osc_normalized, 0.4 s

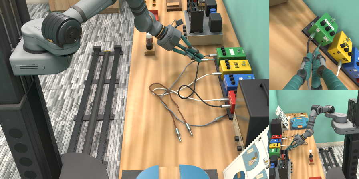R 673 191 46, 78 -2 -62, 62 -3 78, 9. Base. Camera 497 -1173 884, -7 80 -59, 100 4 -6

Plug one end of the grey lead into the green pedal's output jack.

[0.025, -0.006, -0.006, 0.000, 0.001, -0.013, 1.00, 0.000, 0.000, 0.000]
